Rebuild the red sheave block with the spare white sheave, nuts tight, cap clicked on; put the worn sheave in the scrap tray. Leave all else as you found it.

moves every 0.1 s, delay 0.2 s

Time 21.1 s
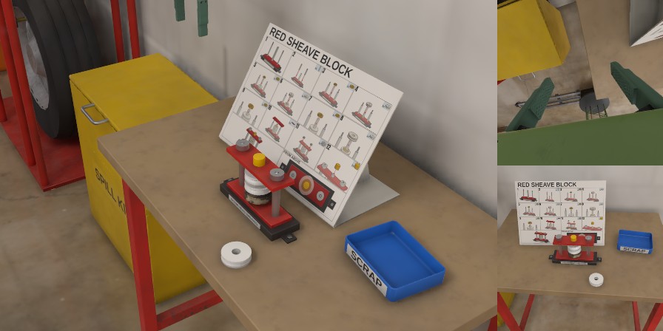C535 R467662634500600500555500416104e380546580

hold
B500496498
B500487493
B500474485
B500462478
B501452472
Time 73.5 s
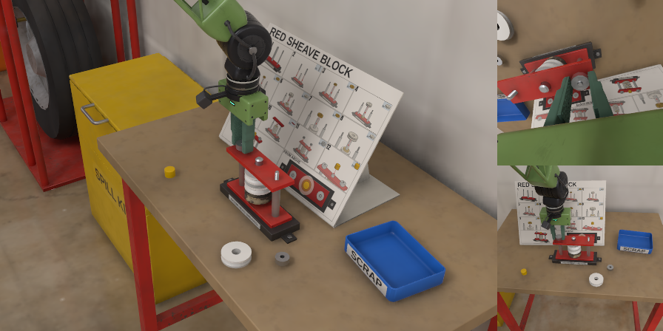C535 R500689533500600500444500583027e422545505

hold
hold
R500500500500493500500
R500500500500478500500
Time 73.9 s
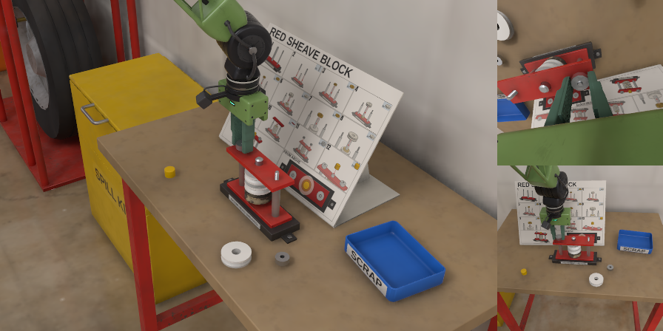C535 R500689533500600500444500583027e422545505

R500500500500464499500
R500500500500459499500
R500500500500459500500
R500500500500459500500
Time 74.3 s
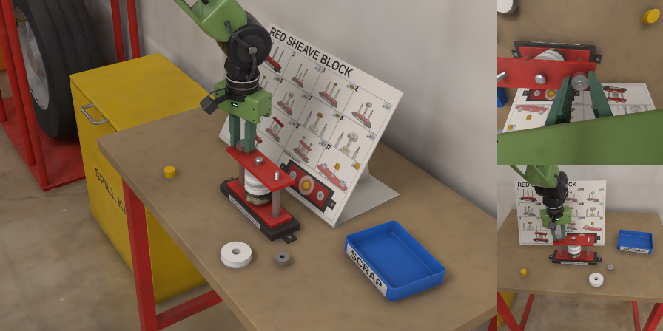C535 R500689533500600500410500544027e422545505

R500500500500458500500
R500500500500458500500
R500500500500458500500
R500500500500459500500
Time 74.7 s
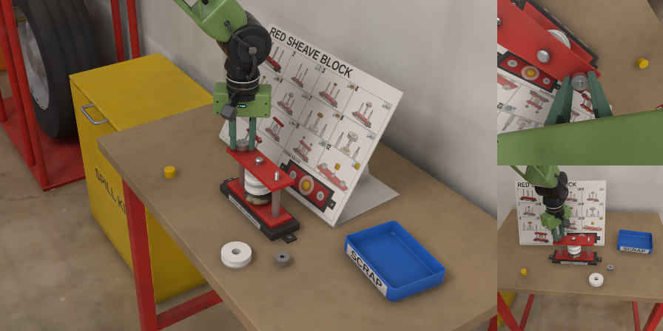C535 R500689533500600500400500491027e422545505

R500500500500459500500
R500500500500458500500
R500500500500458500500
R499500500500459500500
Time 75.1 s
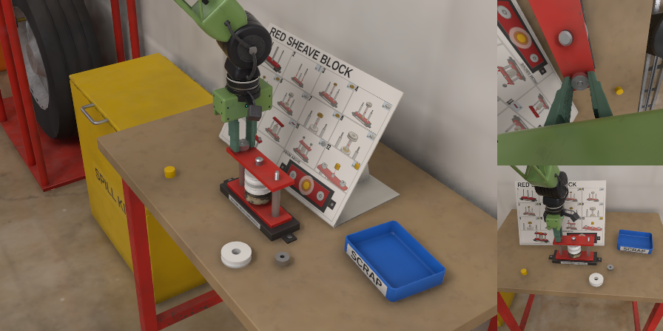C535 R500689533500600500429500429027e422545505

R499500500500459500500
R499500500500458500500
R500500500500458500500
R500500500500459500500
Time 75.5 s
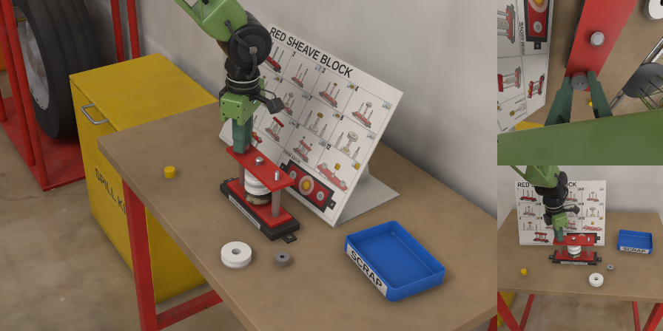C535 R500689533500600500483500401027e422545505

R499500500500459500500
R499500500500458500500
R499500500500458500500
R499500500500459500500
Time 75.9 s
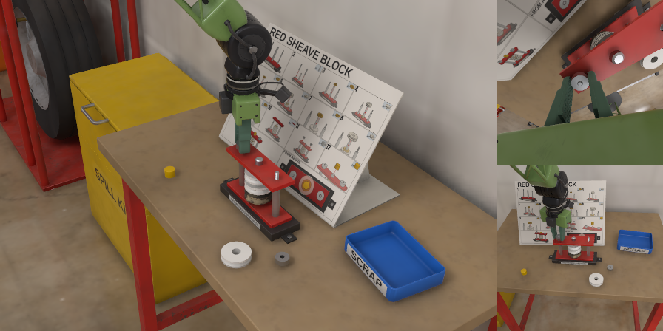C535 R500688533500600500536500407027e422545505

R499500500500459500500
R499500500500458500500
R499500500500458500500
R500500500500459500500
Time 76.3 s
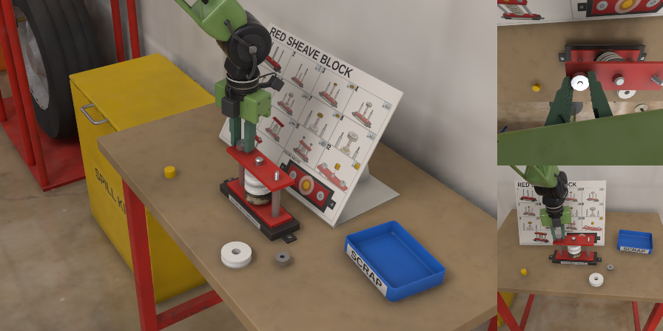C535 R500688533500600500583500445027e422545505

R500500500500459500500
R500500500500458500500
R499500500500458500500
R500500500500458500500
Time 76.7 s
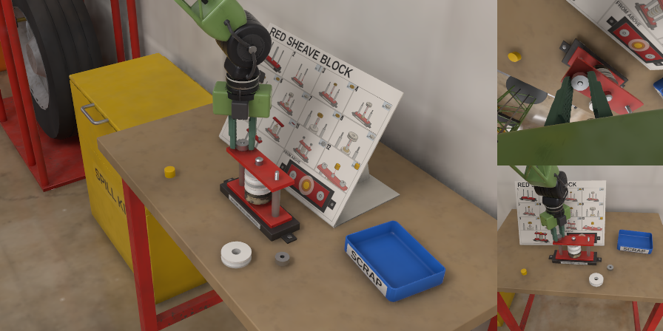C535 R500688533500600500600500503027e422545505

R500500500500459500500
R500500500500459500500
R500500500500458500500
R500500500500458500500
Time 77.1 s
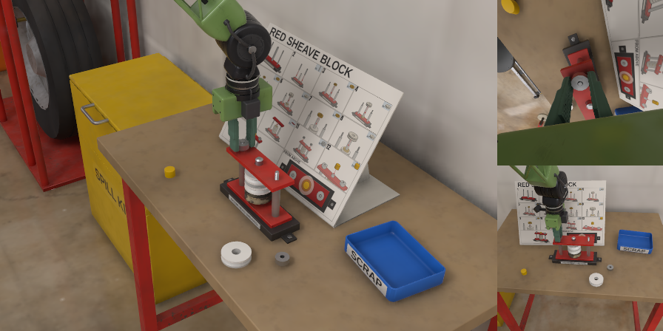C535 R500688533500600500580500560027e422545505

R500500500500459500500
R500500500500459500500
R500500500500458500500
R500500500500459500500
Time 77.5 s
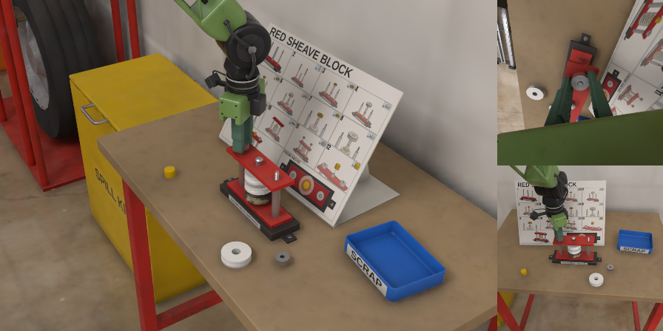C535 R500688533500600500530500595027e422545505

R500500500500472500500
hold
hold
hold
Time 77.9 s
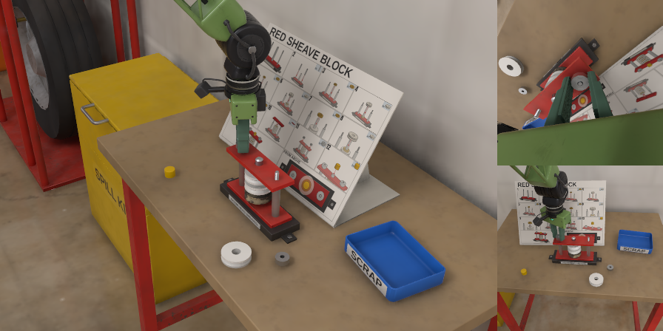C535 R500688533500600500490500599027e422545505

R500500500500517500510
R500500500500534500508
R500500500500540500500
R500500500500541500500
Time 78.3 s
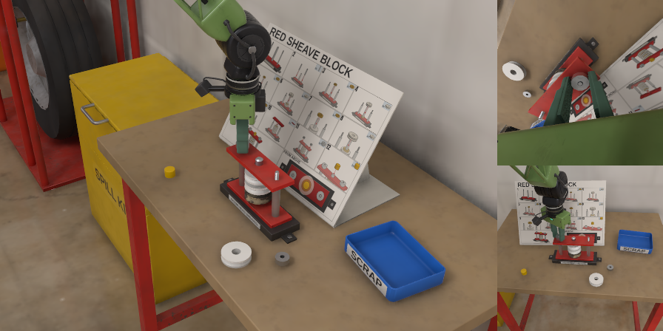C535 R500688533500600500521500598035e422545505

R500500500500541500500
R500500500500541500500
R500500500500541500500
R500500500500540500500
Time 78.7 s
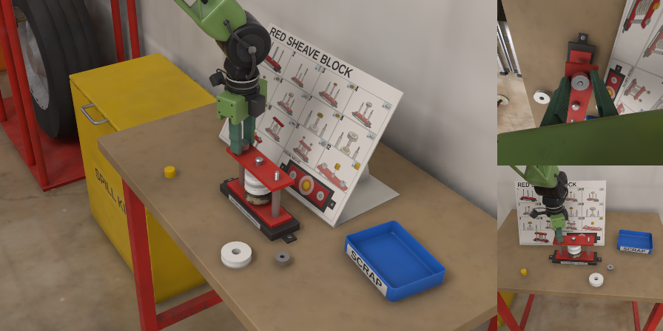C535 R500688533500600500574500568035e422545505

R500500500500540500500
R500500500500541500500
R500500500500541500500
R500500500500541500500
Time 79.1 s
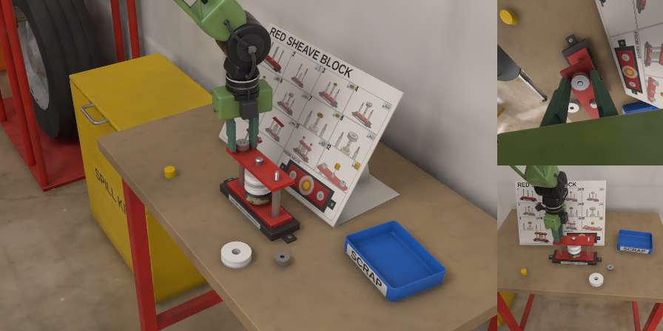C535 R500688533500600500599500514035e422545505

R500500500500541500500
R500500500500540500500
R500500500501540500500
R500500500501541500500
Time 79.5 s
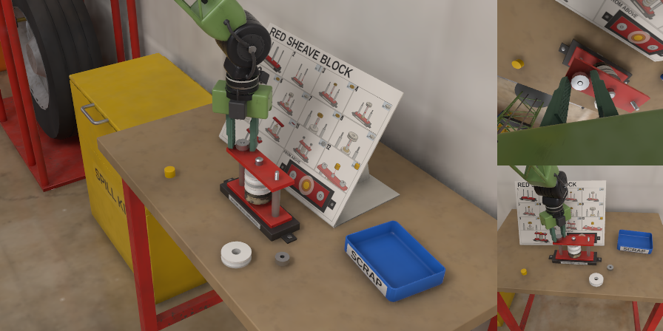C535 R500688533500600500593500462035e422545505

R500500500500541500500
R500500500500541500500
R500500500500541500500
R500500500500541500500
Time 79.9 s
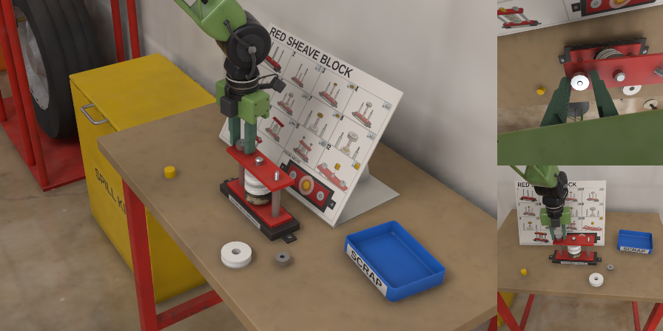C535 R500688533500600500547500412035e422545505

R500500501500540500500
R500500500500540500500
R500500500500541500500
R500500500500541500500
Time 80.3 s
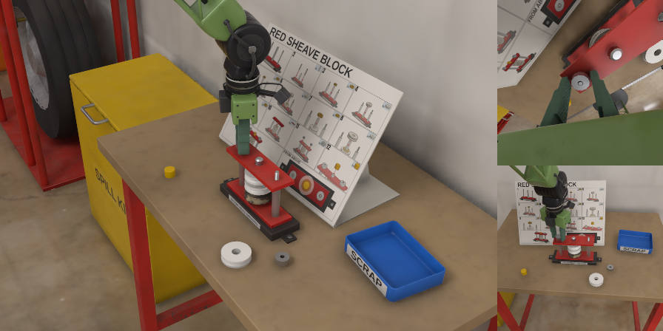C535 R500688533500600500497500400035e422545505

R500500500501541500500
R500500500501541500500
R500500500500540500500
R500500500500540500500
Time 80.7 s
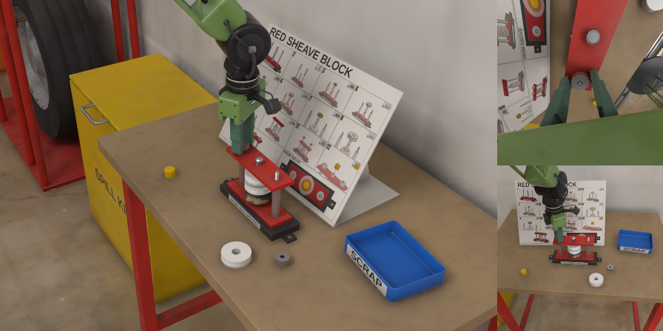C535 R500688533500600500434500425035e422545505

R500500500500541500500
R500500500500541500500
R500500500500541500500
R500500500500541500500
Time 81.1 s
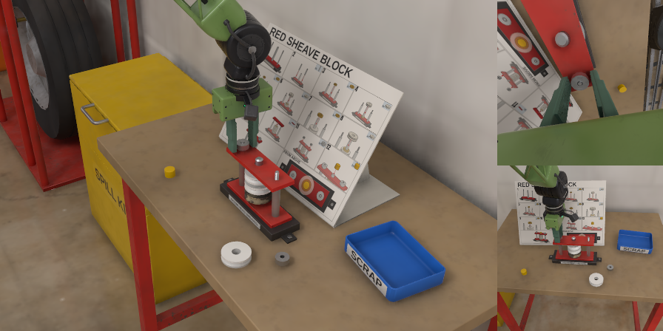C535 R500688533500600500405500468035e422545505

R500500500500540500500
R500500500500534500465
hold
R500500500500497500500
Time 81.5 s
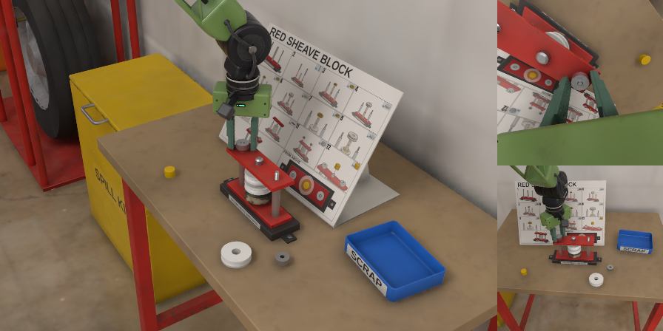C535 R500688533500600500404500528027e422545505

R500500500500477500500
R500500500500463500500
R500500500500458500500
R500500500500458500500
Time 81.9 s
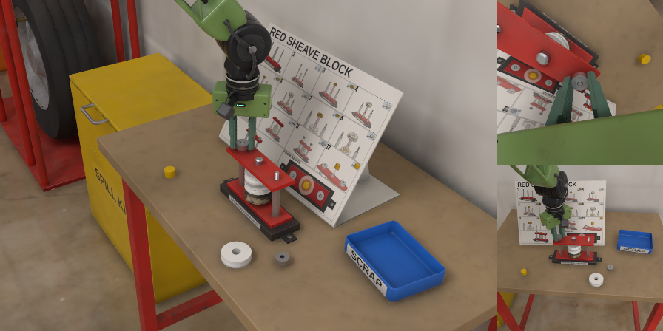C535 R500688533500600500400500491025e422545505

R500500500500458500500
R499500500500458500500
R499500500500458500500
R499500500500458500500
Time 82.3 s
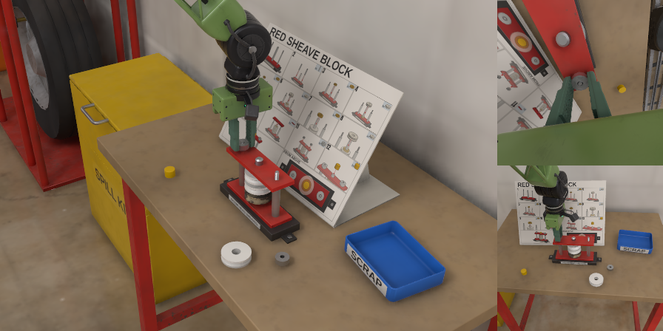C535 R500688533500600500425500434025e422545505

R499500500500458500500
R499500500500458500500
R499500500500458500500
R499500500500458500500
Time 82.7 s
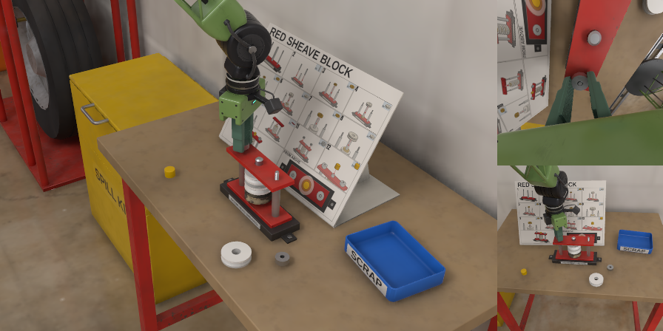C535 R500688533500600500477500403025e422545505

R499500500500458500500
R499500500500458500500
R499500500500458500500
R499500500500458500500
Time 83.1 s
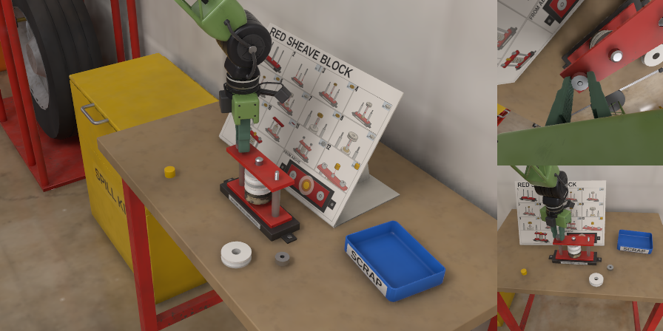C535 R500688533500600500539500408025e422545505

R499500500500458500500
R499500500500458500500
R499500500500458500500
R499500500500458500500
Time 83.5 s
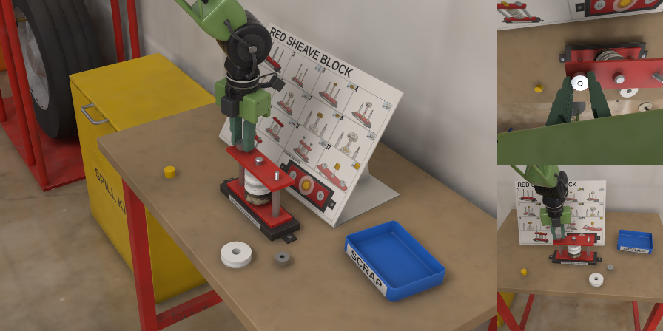C535 R500688533500600500585500448025e422545505

R499500500500458500500
R500500500500458500500
R500500500500458500500
R500500500500458500500
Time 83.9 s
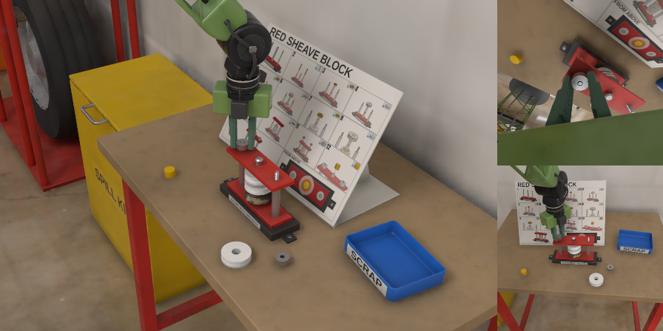C535 R500688533500600500600500508025e422545505

R500500500500458500500
R500500500500458500500
R500500500500458500500
R500500500500458500500
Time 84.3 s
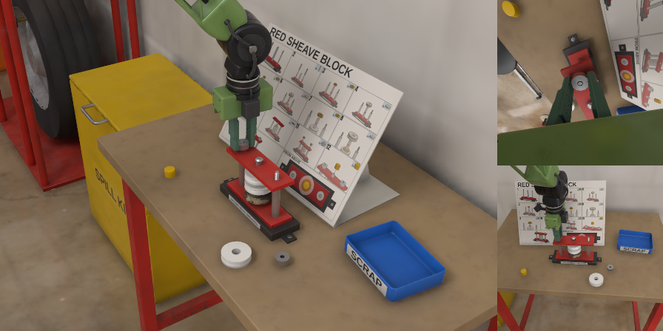C535 R500688533500600500581500558025e422545505

R500500500500458500500
R500500500500458500500
R500500500500458500500
R500500500500458500500
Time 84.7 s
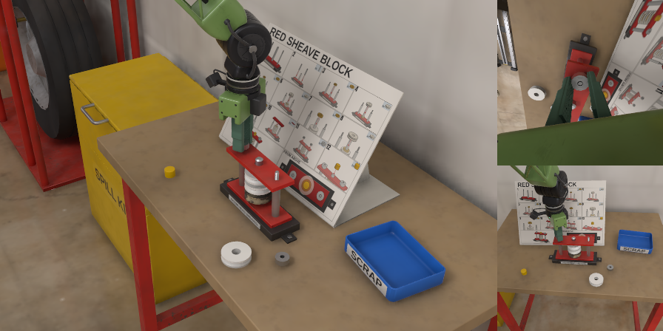C535 R500688533500600500524500597025e422545505

R500500500500470500500
R500500500500487500500
hold
hold
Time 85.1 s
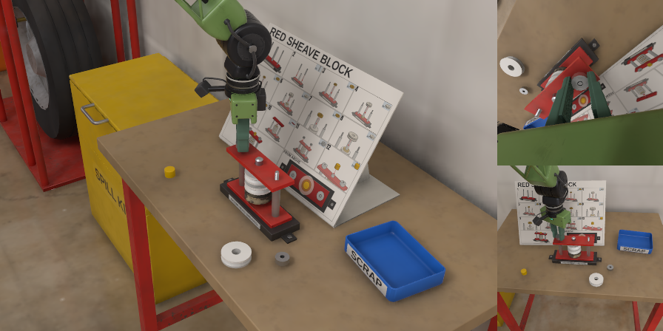C535 R500688533500600500490500599025e422545505

R500500500500517500510
R500500500500534500500
R500500500500541500500
R500500500500541500500
